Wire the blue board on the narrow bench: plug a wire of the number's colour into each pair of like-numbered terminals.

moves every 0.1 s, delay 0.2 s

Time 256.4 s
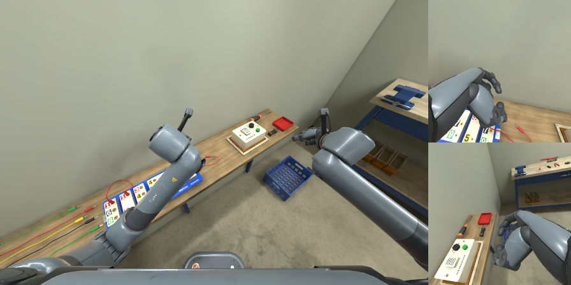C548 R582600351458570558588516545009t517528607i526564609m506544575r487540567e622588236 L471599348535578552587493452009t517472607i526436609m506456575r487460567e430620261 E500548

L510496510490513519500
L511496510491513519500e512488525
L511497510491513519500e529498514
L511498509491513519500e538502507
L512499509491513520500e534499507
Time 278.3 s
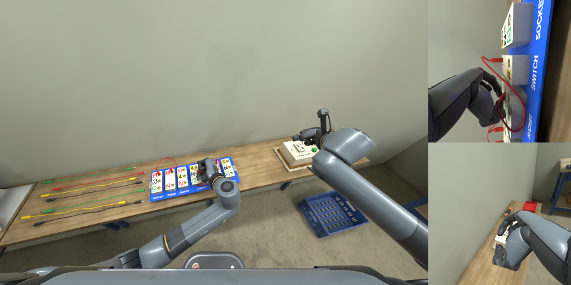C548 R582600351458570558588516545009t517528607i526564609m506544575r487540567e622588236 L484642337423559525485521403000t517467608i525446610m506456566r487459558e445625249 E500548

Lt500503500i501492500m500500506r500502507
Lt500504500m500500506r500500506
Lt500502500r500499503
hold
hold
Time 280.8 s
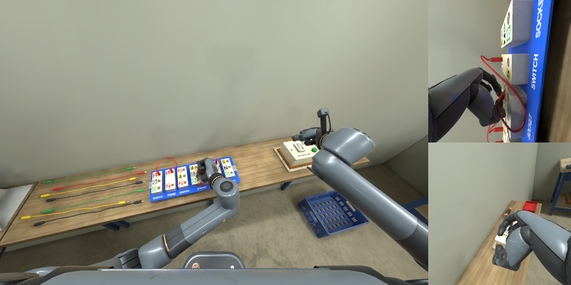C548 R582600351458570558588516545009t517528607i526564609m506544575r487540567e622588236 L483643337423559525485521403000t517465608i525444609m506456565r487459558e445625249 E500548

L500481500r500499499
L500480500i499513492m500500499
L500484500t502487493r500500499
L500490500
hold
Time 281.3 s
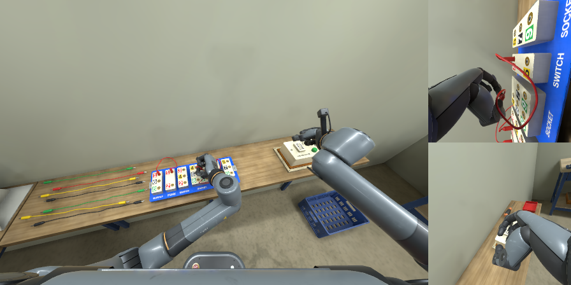C548 R582600351458570558588516545009t517528607i526564609m506544575r487540567e622588236 L483635337423559525485521403000t517465608i525444610m506455564r486457557e445625249 E500548

L500499500
hold
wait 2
R501500499 L499500501 B499500498
R502500498 L498500503500499500500 B497500495
R503500497500501500500 L497500504 B495500492
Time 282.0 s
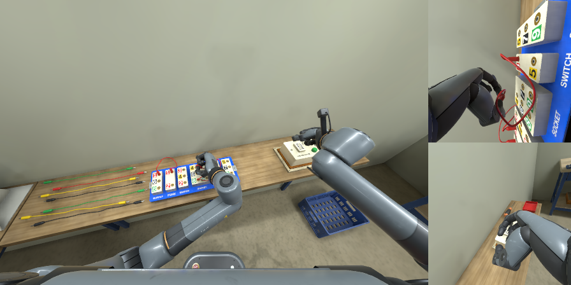C548 R582600351458570558588516545009t517528607i526564609m506544575r487540567e622588236 L483633337423559525485521403000t517465608i525444610m506455564r486457557e446625250 E500548

R505499496 L497499504 B494500490
R506499496500501500500 L495499505501499500500 B493500488
R505500496500501500500 L493499507500498500500 B492500486
R504500497500501500500 L491500508500498500500 B491500484
R504500497500501500500 L490500508500498500500 B490500482
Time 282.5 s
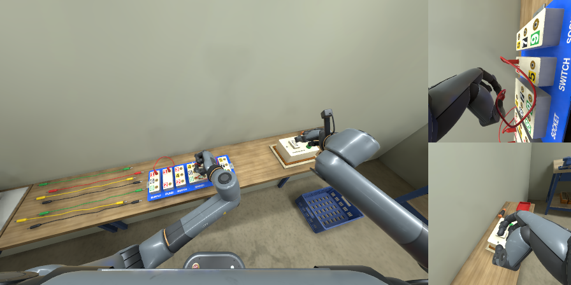C548 R584600349459570559589516544009t517528607i526564609m506544575r487540567e622588235 L481633339423559524487521403000t517465608i525444610m506455564r486457557e445625251 E500548

R504500497500501500500 L488500509500497500500 B489500481
R503500497500501500500 L486499509500497500500 B488500479
R502500498500501500500 L485500509500496500500 B487500478
R502500498 L483500510500496500500 B486500477
R502499498 L482500510500496500500 B486500477
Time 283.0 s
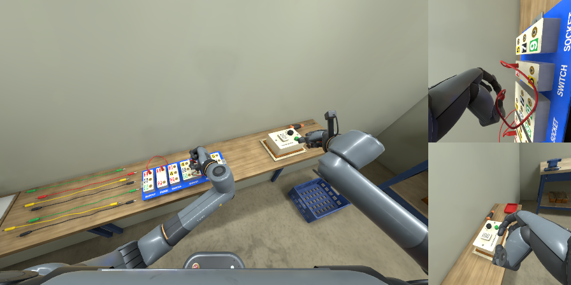C548 R586600348460570559589516542009t517528607i526564609m506544575r487540567e622588233 L474633344422559520491521403000t517465608i525444610m506455564r486457557e444624253 E500548

R502500498 L481499509500496500500 B485500476
R501500499500501500500 L481499509501496500500 B485500476
L481500509501496500500e493498506 B486500475
L480500508500495500500e493498506 B486500476
L479500508500495500500 B486500477
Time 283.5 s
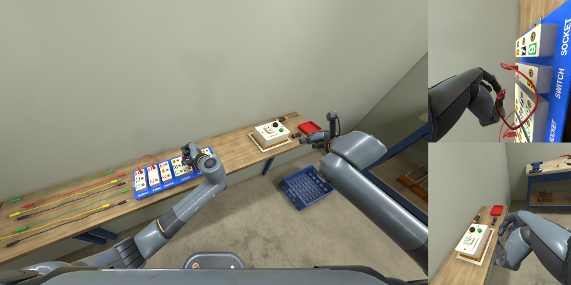C548 R587600347460570560590516541009t517528607i526564609m506544575r487540567e622589232 L465633349420559514499521402000t517465608i525444610m506455564r486457557e442624255 E500548

L479500507500495500500 B486500478
R499499500 L480499506500496500500 B487500478
R498500501 L480499505500496500500 B488500479
R498500501500499500500 L481500505500496500500 B489500481
R497500502 L482501504500496500500 B489500483
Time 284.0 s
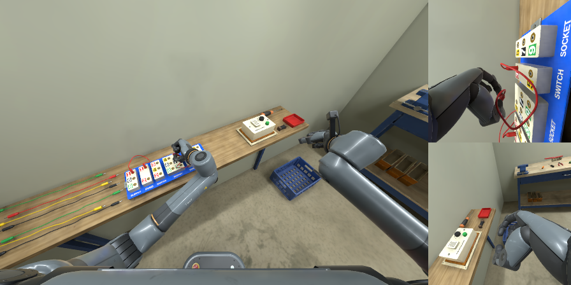C548 R587600348460570560590516541009t517528607i526564609m506544575r487540567e622589232 L454633352420559507507521403000t517465608i525444610m506455564r486457557e439623257 E500548

R496500503500499500500 L483500503500496500500 B490500484
R496500502 L484500501500496500500 B492500486
R497500502500499500500 L485500501500497500500 B493500488
R496500504 L486500501500497500500 B494500491
R495500504500499500500 L488500499 B496500494
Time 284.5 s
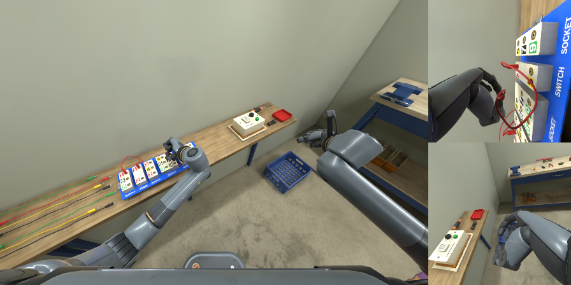C548 R585600349459570559589516542009t517528607i526564609m506544575r487540567e622589233 L444633354419559501515521403000t517465608i525444610m506455564r486457557e437623258 E500548

R494500504500499500500 L491500498500498500500 B497500496
R495500504500499500500 L493500498
R496500503500499500500 L495500499500499501500
R496500502500499500500 L496500499500499501500
R497500502 L497500499500499500500
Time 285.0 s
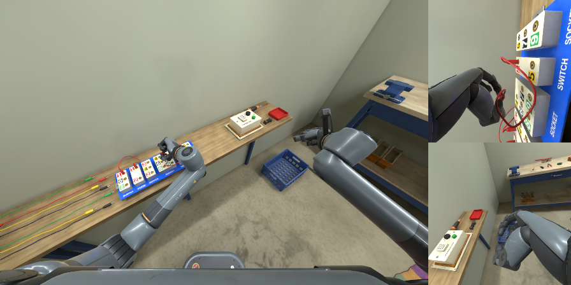C548 R583600350458570559588516544009t517528607i526564609m506544575r487540567e622589235 L439633353419559498518521404000t517465608i525444610m506455564r486457557e435623256 E500548

hold
hold
hold
hold
L498499500504496498500
L497498499509492495500
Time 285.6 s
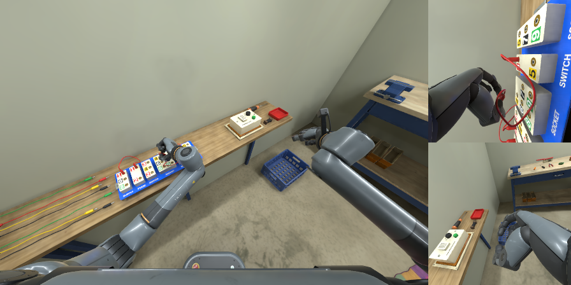C548 R582600351458570558588516545009t517528607i526564609m506544575r487540567e622589236 L438633352419559497519521404000t517465608i525444610m506455564r486457557e435623256 E500548

L496497498513490494500
L495497498514488493500
L495497499515487493500
L495497499515487493500
L495498498515488493500
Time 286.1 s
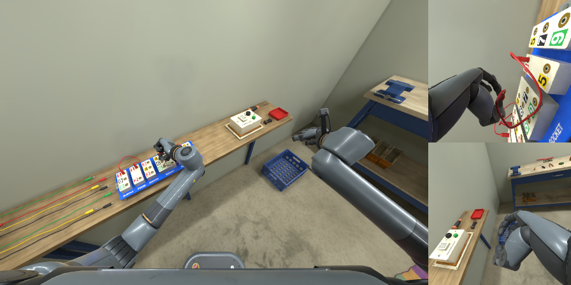C548 R582600351458570558588516545009t517528607i526564609m506544575r487540567e622589236 L437632352425566496534534413000t517465608i525444610m506455564r486457557e437623256 E500548

L495497498515488493500
L495497498515487493500
L495497498515487493500
L495498498514488493500
L495498498514488493500
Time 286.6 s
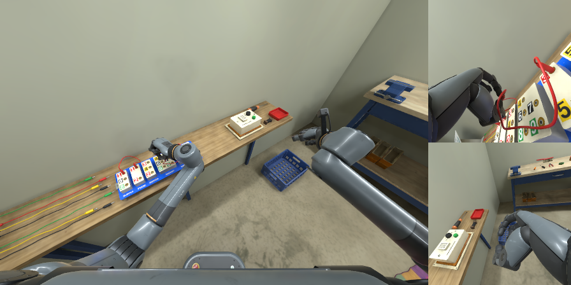C548 R582600351458570558588516545009t517528607i526564609m506544575r487540567e622589236 L434631351435576500558550436000t517465608i525444610m506455564r486457557e442623256 E500548

L495497497515487493500
L495497497515487493500
L495497498515488493500
L495498498515488493500
L494498497515487493500
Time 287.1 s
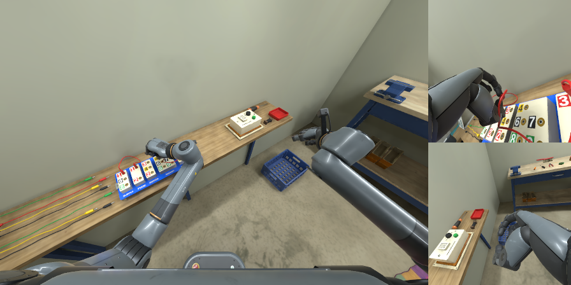C548 R582600351458570558588516545009t517528607i526564609m506544575r487540567e622589236 L432630350444583508577555467000t517465608i525444610m506455564r486457557e446624256 E500548

L495498497514487493500
L495497497514488493500
L496498498515488493500e504499502
L495498497515487493500e500499503
L495498497515487493500e498499504
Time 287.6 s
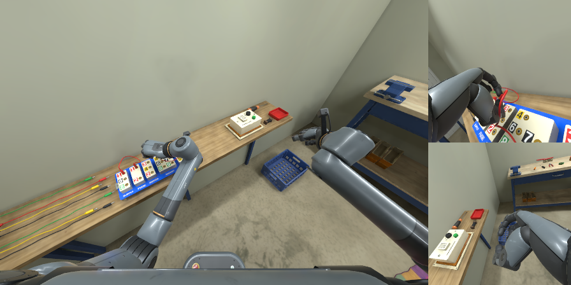C548 R582600351458570558588516545009t517528607i526564609m506544575r487540567e622589236 L430629349452586520587549501000t517465608i525444610m506455564r486457557e451623256 E500548

L495498498515488492500e500499502
L495498497515487492500e500499502
L495498497514487493500e499500503
L495498497514487493500e500500502
L495498498515488493500e501500501
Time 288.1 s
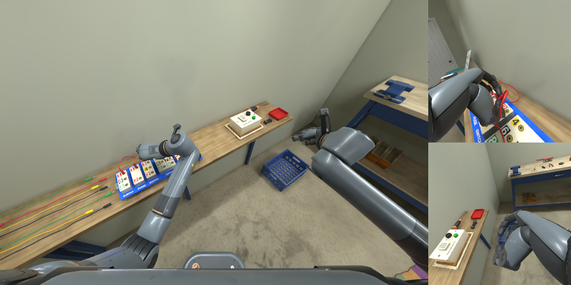C548 R582600351458570558588516545009t517528607i526564609m506544575r487540567e622589236 L427628348458584534589531533000t517465608i525444610m506455564r486457557e451623258 E500548

L496499498515488493500e501500500
L496499497514487493500e500500501
L496498497514487492500e499499501
L496500498515488492500e498500500
L496504498514488493500e500501497
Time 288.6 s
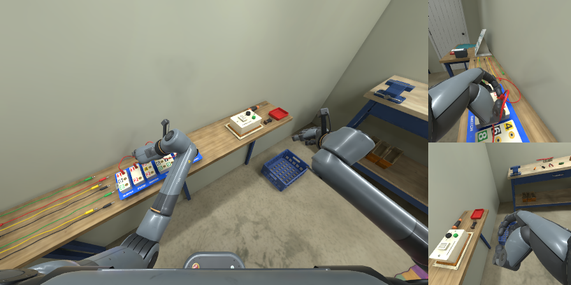C548 R582600351458570558588516545009t517528607i526564609m506544575r487540567e622589236 L425627347459578546580507559000t517465608i525444610m506455564r486457557e451623258 E500548

L495515499512490494500e499502495
L496525500508493496500e498502492
L497527501504496498500e499502493
L498521501
L499512500
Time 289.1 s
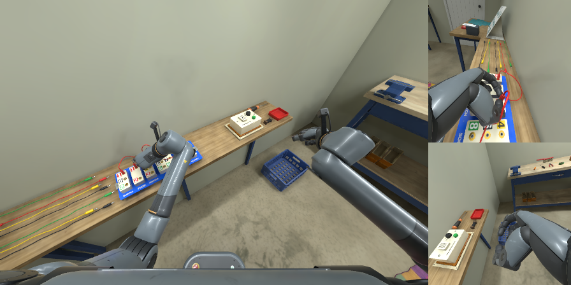C548 R582600351458569558588516545009t517528607i526564609m506544575r487540567e622589236 L422632347457571556567484572000t517465608i525444610m506455564r486457557e450623256 E500548

L500504500
hold
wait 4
L501499500
hold
hold
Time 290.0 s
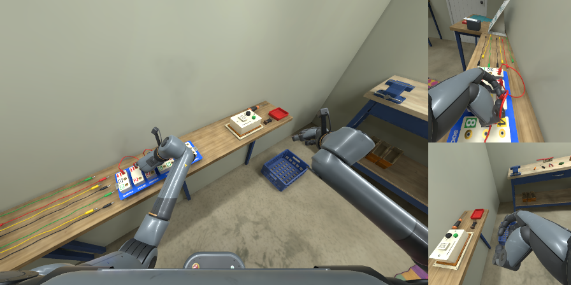C548 R582600351458570558588516545009t517528607i526564609m506544575r487540567e622589236 L422638347457571556566482573000t517465608i525444610m506455564r486457557e450624255 E500548

hold
L499501500
L499503499
L498504499
L498504499
L498503499
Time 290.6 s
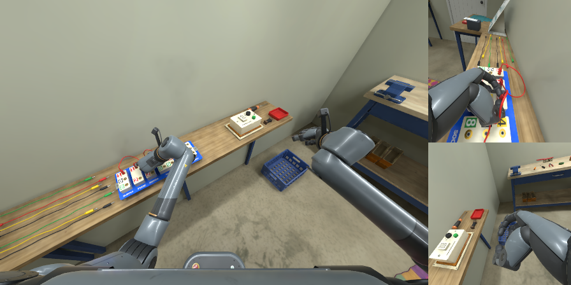C548 R582600351458570558588516545009t517528607i526564609m506544575r487540567e622589236 L422639347457571556566482573000t517465608i525444610m506455564r486457557e450624255 E500548

L499503500
L500502500
L500502500
hold
L500501500
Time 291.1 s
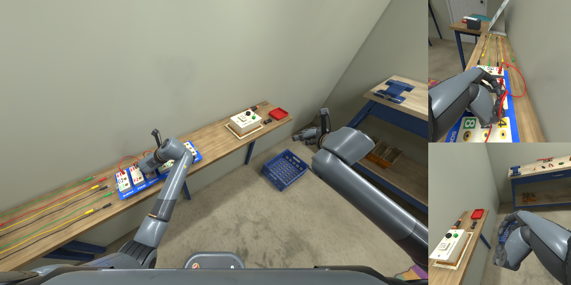C548 R582600351458570558588516545009t517528607i526564609m506544575r487540567e622589236 L421640347457571556566482573000t517465608i525444610m506455564r486457557e450624254 E500548

L500502500
hold
L500500500t503484492i499515490
Lt504482491i499516489
hold
Li499517488
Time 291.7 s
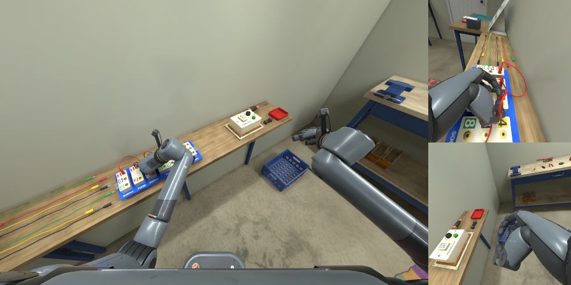C548 R582600351458569558588516545009t517528607i526564609m506544575r487540567e622589236 L421640347457571556566482573000t517465608i525444610m506455564r486457557e450624254 E500548

hold
hold
L500499500t503483491i499516489m500500499
L500497501t502486493i499514491
L499497502
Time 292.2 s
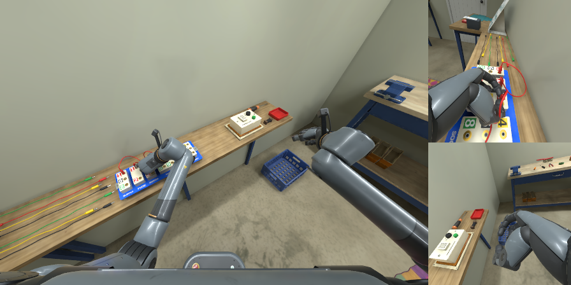C548 R582600351458569558588516545009t517528607i526564609m506544575r487540567e622589236 L421640347457571556566482573000t517465608i525444610m506455564r486457557e450624254 E500548

L498499503
L498501502
L499502501
L499502500
L500502500
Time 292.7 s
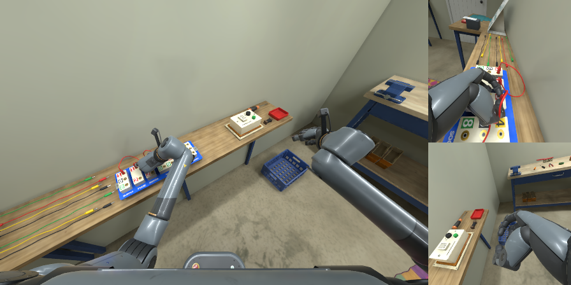C548 R582600351458570558588516545009t517528607i526564609m506544575r487540567e622589236 L421640348457571556566482573000t516465608i525444610m506455563r486457557e450624255 E500548

L500502500
hold
Lt504484491i499515490
Lt504482490i499517488
Lt505479488i499519486
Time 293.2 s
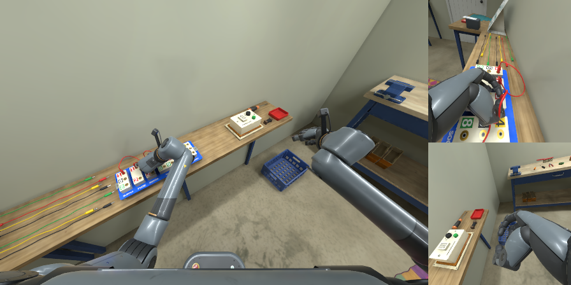C548 R582600351458569558588516545009t517528607i526564609m506544575r487540567e622589236 L421641348457571556566482573000t516465608i525444610m506455563r486457557e450624255 E500548

Lt505477486i498521484
Lt506474482i498524480
L500499500t506473481i498525479
L500497500
L499496500t506474483i498524481
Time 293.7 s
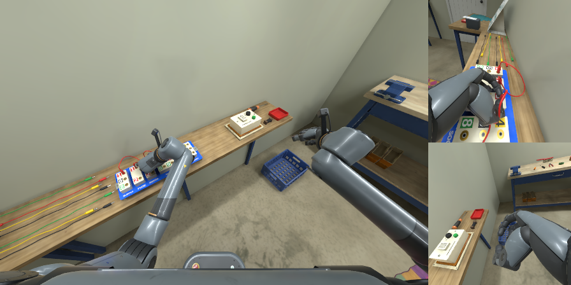C548 R582600351458569558588516545009t517528607i526564609m506544575r487540567e622589236 L421641348457571556566482573000t516465608i525444610m506455563r486457557e450624255 E500548

L498498500t505477486i498521484m500499499r500499499
Lt505481489i499518488m500499498r500499498
L499502500t504485492i499514491m500499499
L500503500
L500503500m500501501r500500501
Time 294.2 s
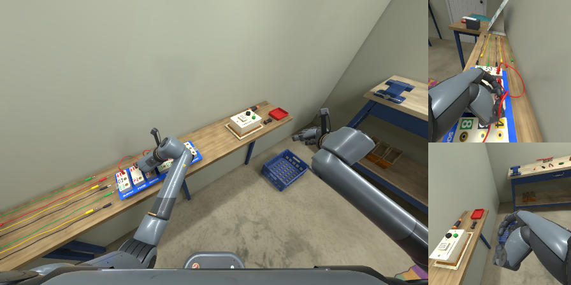C548 R582600351458569558588516545009t517528607i526564609m506544575r487540567e622589236 L420640348457571556566482573000t516465609i525445610m506454562r486457555e450624255 E500548

hold
hold
hold
hold
L500502500t504482490i499517489m500500501
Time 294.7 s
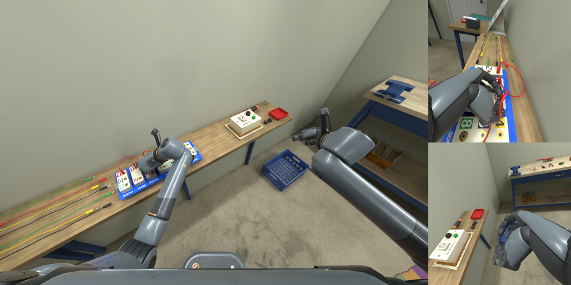C548 R582600351458569558588516545009t517528607i526564609m506544575r487540567e622589236 L420640348457571556566482573000t516465609i525445610m506455562r486457556e450624255 E500548

Lt504479487i498519486
Lt505477486i499521484
Lt504479487i498519486
Lt505477486i499521484
Lt505474483i498523481
Lt506471480i498525478
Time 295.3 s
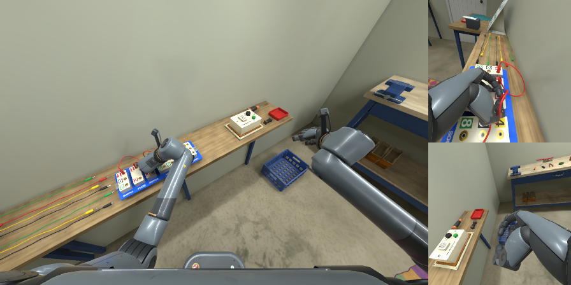C548 R582600351458569558588516545009t517528607i526564609m506544575r487540567e622589236 L421641348457571556566482573000t516465609i525445611m506455563r486457556e450624255 E500548

L499501500
L499502499
L499503499
L499504499
L499504499
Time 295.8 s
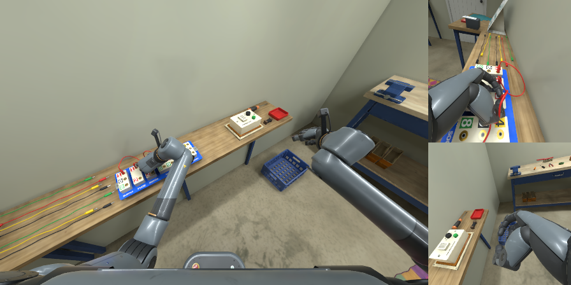C548 R582600351458569558588516545009t517528607i526564609m506544575r487540567e622589236 L421641348457571556566482573000t516465609i525445611m506455563r486457556e450624255 E500548

L499505499
L499505500
L499505500
L499505499
L499505499
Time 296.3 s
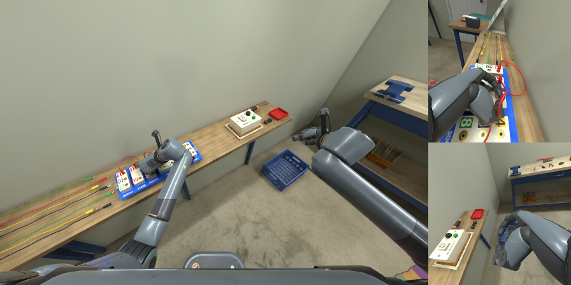C548 R582600351458569558588516545009t517528607i526564609m506544575r487540567e622589236 L420642348457571556566482573000t515465609i525445610m506455563r486457556e450624255 E500548

L499505500
hold
hold
L499503500i498525479
L499501500t506478486i499519485m500500503r500502503
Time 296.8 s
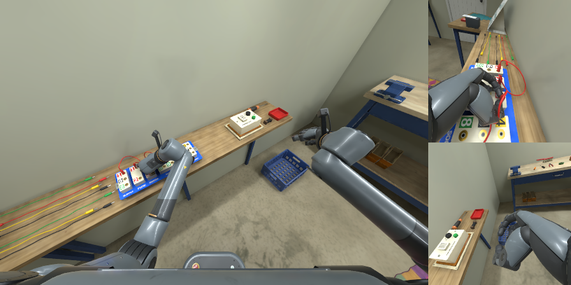C548 R582600351458569558588516545009t517528607i526564609m506544575r487540567e622589236 L420642348457570557566482573000t515465609i525445610m506455563r486457556e450624255 E500548

L499500500t504492494i500505494m500500506r500503506
L499497500t503503499i501494499m500501510r500502509
L498490501t503505499i501492499r500501508
L498485503t502505499i501492500m500500505r500500506
L498489503t501504499i500497500m500500502r500500502
Lt500501499
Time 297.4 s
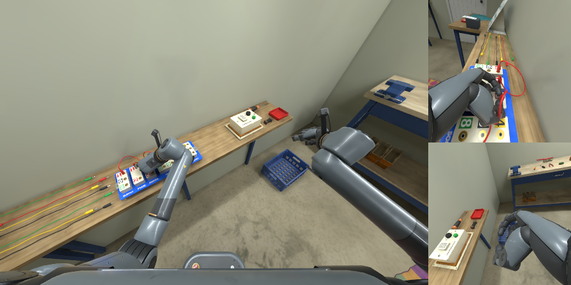C548 R582600351458570558588516545009t517528607i526564609m506544575r487540567e622589235 L420641348457571556566482573001t517467608i525441609m506456573r487460565e450624255 E500548

hold
Lt500497500i500502500
Lt500495500i500505500
hold
Li500505500
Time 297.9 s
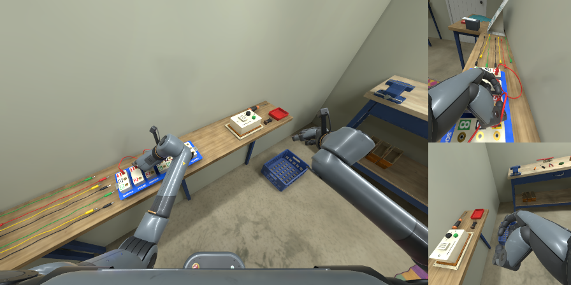C548 R582600351458570558588516545009t517528607i526564609m506544575r487540567e622589236 L420638349457571556566482573005t518469607i525438609m506456575r487460567e450623256 E500548

Lt500498500i500505500
Lt500498500i500505500
Lt500501500i500501500
Lt500496498i500504497m500500499r500500499
L500501500t501491496i500508495m500500497r500500497
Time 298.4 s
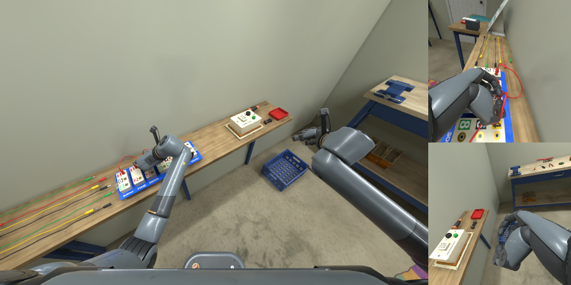C548 R582600351458570558588516545009t517528607i526564609m506544575r487540567e622589236 L420638349457571556566482573000t518465608i525445609m506456575r487460567e450623257 E500548

Lt501488495i499511494
Lm500500497r500500497
Lm500500497r500500497
Lm500500497r500500497
L499504500t503492497i499507496m500500497r500500497
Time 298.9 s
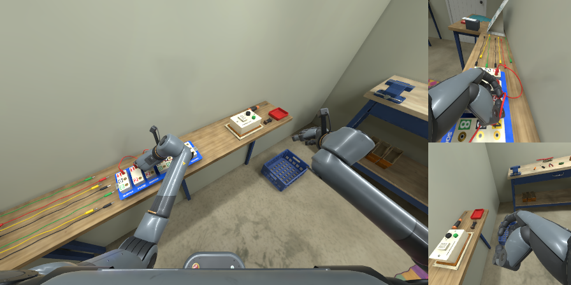C548 R582600351458569558588516545009t517528607i526564609m506544575r487540567e622589236 L420638349457571556566482573000t516465607i524447609m506456572r487459564e450623257 E500548

L499505500t503495499i500504498m500500497r500500497
L499507500t503496499i500503498r500499499
L498509500m500500501r500499501
L498510500
L498510500
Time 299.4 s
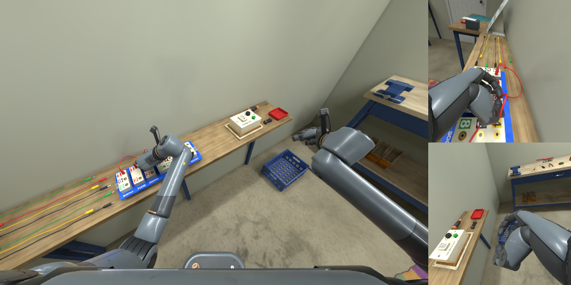C548 R582600351458569558588516545009t517528607i526564609m506544575r487540567e621589236 L420638349457570557566482573000t516464607i524448608m506456567r487459559e450623257 E500548

L499509500t501493497i500503499
hold
Lt501492497i500504499m500500499r500500499
hold
Lt501491496i499505498m500500498
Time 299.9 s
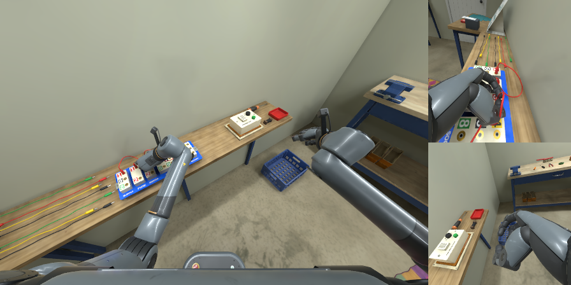C548 R582600351458569558588516545009t517528607i526564609m506544575r487540567e621589236 L420639349457570557566482573000t517465607i524449606m506456568r487458560e450623257 E500548

L498509500
L498511502t501490496i499506498m500499498r500499498
L498514502
L498515501t501489496i499506498m500499498
L498515501
hold
Lt501488496i499506498m500500499r500500499
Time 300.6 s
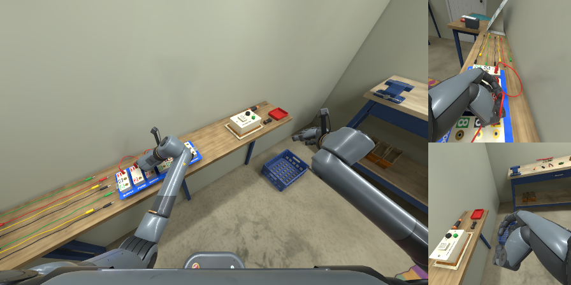C548 R581600351458569558588516545009t517528607i526564609m506544575r487540567e621589237 L419640351457570557566482573000t517464607i524450606m506455565r487457558e450623258 E500548

hold
hold
L498515501
L498516501
L498517501
L498518501
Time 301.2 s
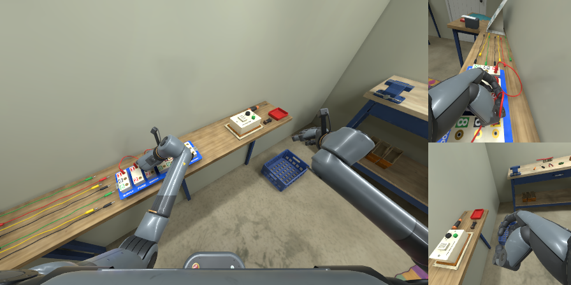C548 R581600351458569558588516545009t517528607i526564609m506544575r487540567e621589237 L419640351457570557566482573000t518464606i524450605m506455564r486458557e450623258 E500548

hold
hold
hold
hold
hold
